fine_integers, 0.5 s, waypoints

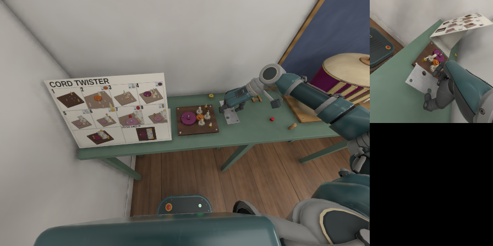R 497 -234 850, 10 -1 -100, -10 99 -2, 32, tips 15 15 112, 16 79 112, 6 44 66, -10 42 59, -22 41 54. Base. Camera 122 -8 1360, 53 -2 -85, -4 -100 0
49672,-23430,85047,-1522,30401,-167,3224,1518,1462,11159,1594,7946,11238,620,4427,6633,-1028,4211,5922,-2174,4091,5383,0,0,0

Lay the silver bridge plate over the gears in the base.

50068,-13067,87903,-1045,30530,-59,1749,1630,3364,10657,1761,6047,10633,619,4450,6517,-1028,4210,5801,-2143,4085,5244,-8,-11,3
